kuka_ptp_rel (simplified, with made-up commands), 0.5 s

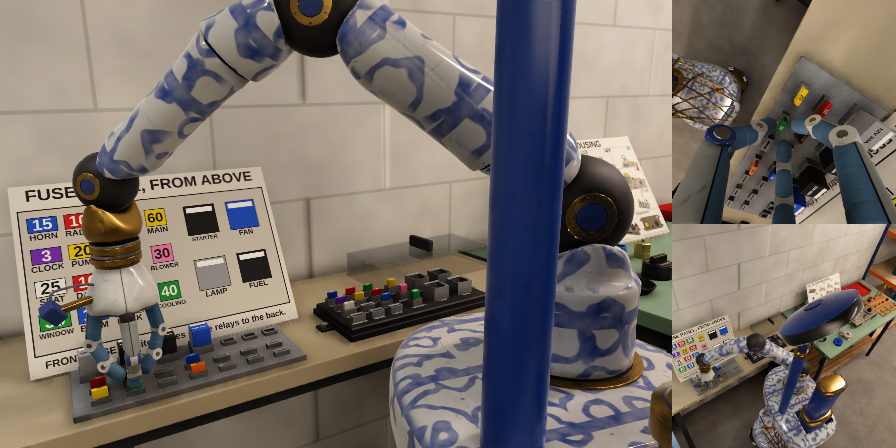R joints -67 45 -4 85 4 50 51, 291 482 43, 0 -1 -100, 98 19 0, 21, tips 0 -18 146, 16 9 147, -16 9 146. Torso joints 524. Base. Camera -384 394 376, 94 -27 -22, -29 -96 -3

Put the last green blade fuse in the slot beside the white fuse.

PTP_REL {A1 -0.01, A2 0.68, A3 0.05, A4 0.07, A5 0.03, A6 -0.74, A7 0.03}
GRIP(0.0)
SET_thumb({thumb_x 0.0, thumb_y 6.6, thumb_z 0.6})
SET_index({index_x -6.6, index_y -4.0, index_z 0.2})
SET_middle({middle_x 5.5, middle_y -2.7, middle_z 0.6})
